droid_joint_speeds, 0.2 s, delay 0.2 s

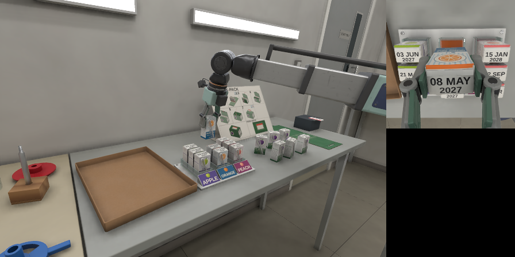R joints 54 99 118 118 -8 -87 33, 455 -616 173, 1 -26 -97, -100 -4 0, 46. Torso joints 641. Base. Camera 906 -25 386, -52 -80 -31, -84 53 3

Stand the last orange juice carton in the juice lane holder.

[0.00, 0.00, 0.000, 0.000, 0.00, 0.00, 0.00, 0.55, 0.000, 0.000, 0.000, 0.00]
